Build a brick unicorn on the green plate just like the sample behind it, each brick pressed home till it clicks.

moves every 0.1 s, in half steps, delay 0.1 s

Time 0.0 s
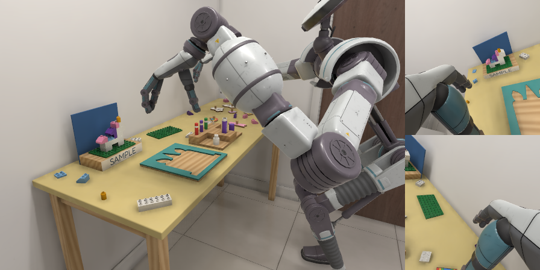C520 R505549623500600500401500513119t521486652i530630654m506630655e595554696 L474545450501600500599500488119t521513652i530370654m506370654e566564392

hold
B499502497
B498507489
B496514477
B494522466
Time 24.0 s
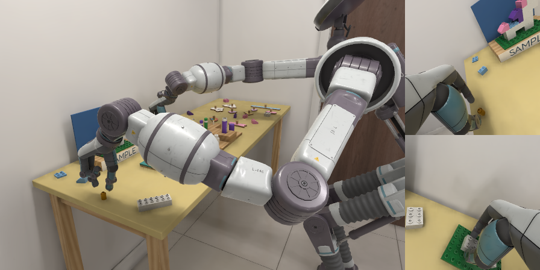C520 R442598569500600500425500566013t521535653i523581655m509555579e562538613 L421595425500600500593500463017t522468653i523416655m509446593e546577381

R501508504
R499506504
R500506502
R500504502
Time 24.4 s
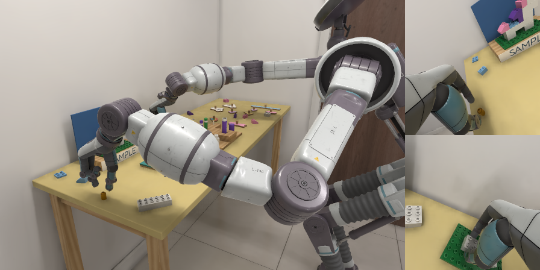C520 R443599570500600500425500566013t521535653i523581655m509555579e562539613 L421595425500600500593500463017t522468653i523416655m509446593e546577381

R500504500
hold
R500502500
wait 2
R500506500t503521494i503480494m500501500
R500512500t504527491i504473491
R500516500t504528491
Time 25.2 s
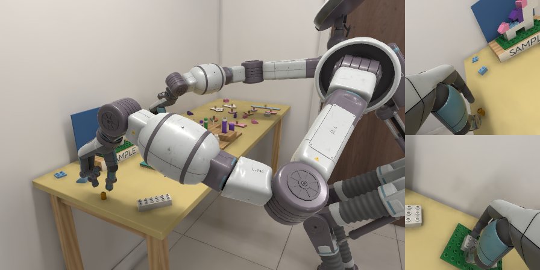C520 R443600570500600500425500566013t522535653i523581655m509555579e562539613 L421595425500600500593500463017t522468653i523416655m509446593e546577381

R500520500t504528491i505472490
R500524500
R500524500
hold
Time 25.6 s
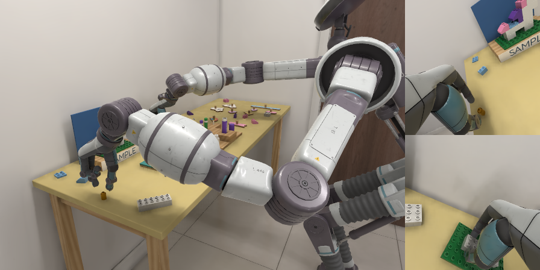C520 R443601570500600500425500566012t522536653i523581654m509556579e562540613 L422595425500600500593500463017t522468653i523416655m509446593e546577381

hold
Rt502528491i504472490
R500522500
hold
Le503490490
Le505466474
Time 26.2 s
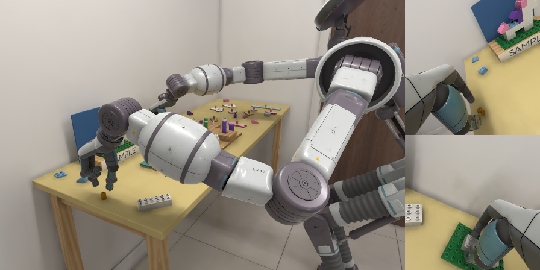C520 R443601570499600500425500566012t522536653i523581654m509556579e562540613 L422595425500600500593500463017t522468653i523416655m509446593e546577381

Le507444463
Le507432461
Le507432465
Le506430467
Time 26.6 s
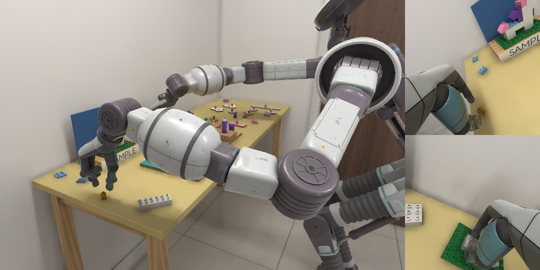C520 R443601570499600500425500567012t522536653i523581654m509556579e562540613 L422595425500600499593500463017t522468653i523416655m509446593e547568375

L498504500e504428470
Le503428474
Le503426478
L498504502e500432484
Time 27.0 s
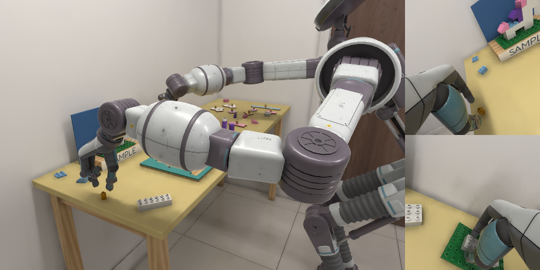C520 R443601570499600500425500567012t522536653i523581654m509556579e562540613 L422595425500600499593500463017t522468653i523416655m509446593e548553369

Le498430488
Le497438492
Le499448494
Le496460498
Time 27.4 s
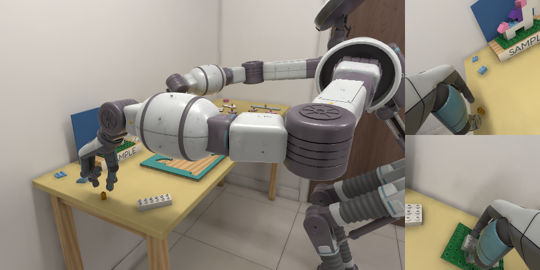C520 R443601570499600500425500567012t522536653i523581654m509556579e562540613 L422595425500600500593500463017t522468653i523416655m509446593e548539366

Le498466498
hold
Le502482498
hold
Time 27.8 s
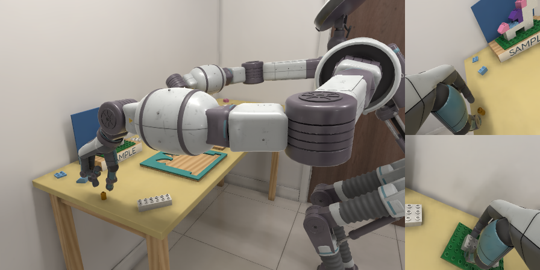C520 R443601570499600500425500566012t522536653i523581654m509556579e562540613 L421595425500600500593500463017t522468653i523416655m509446593e548533366

Le498484500
hold
hold
hold
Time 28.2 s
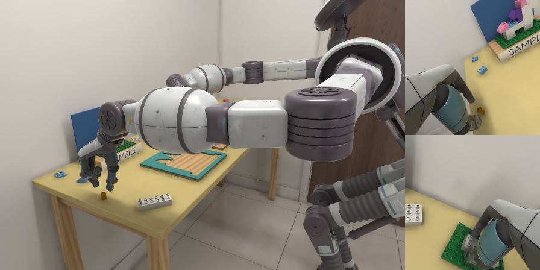C520 R443601570499600500425500567012t522536653i523581654m509556579e562540613 L421595425499600500593500463017t522468653i523416655m509446593e547531366

Le498494500
hold
hold
hold
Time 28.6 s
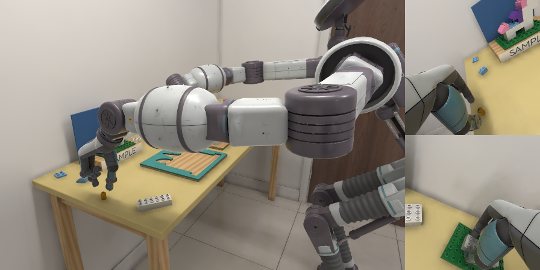C520 R443601570499600500425500567012t522536653i523581654m509556579e562540613 L421595425499600500593500463017t522468653i523416655m509446593e547529366

hold
Le498496500
L498502502
hold
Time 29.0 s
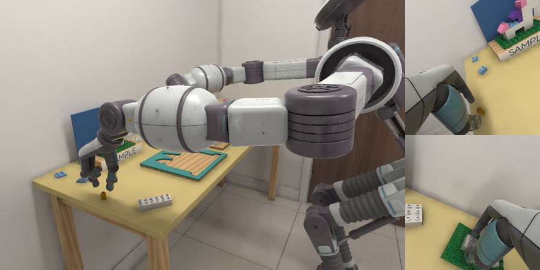C520 R443601570500600500425500567012t522536653i523581654m509556579e562540613 L422595425500600500593500463017t522468653i523416655m509446593e547529366

hold
hold
R500514502t502524492i504476492 L506486499500506500500t500502500i500498500
R500506502t501510498i502490498 L519470496500514500500t500505500i499495500
R500502502t500499500i500501500 L546466488500530500500t500507500i499492500
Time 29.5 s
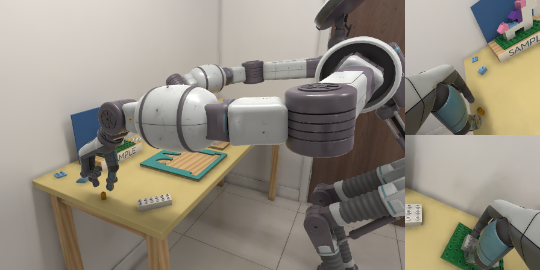C520 R443601570500600500425500566012t522536653i523581654m509556579e562539613 L422594425500600500593500462017t522469653i523416655m509446593e548528366

L573476481500544498500i499494500
R500502500 L590484475500554498500
R500496500t500500499i500501500 L594490476502558498500
R500474500t500499500i500502500 L592500476502560498500
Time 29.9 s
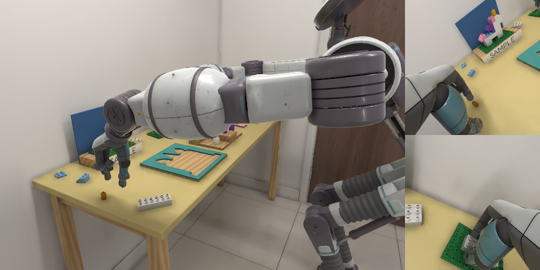C520 R443601570500600500425500566016t522533653i523583655m509556579e562539613 L435589422500600499579500439027t521475653i522408655m509446593e556513361

R505452505502504500500t500494500i499506500m500499503 L592508476502560498500
R533446522502512500500t500491501i499508500m500499507 L588518477500556498500
R565458541500520500500m500500507 L577526480500548498500
R587472558500526500500m500500508 L552534487500532498500
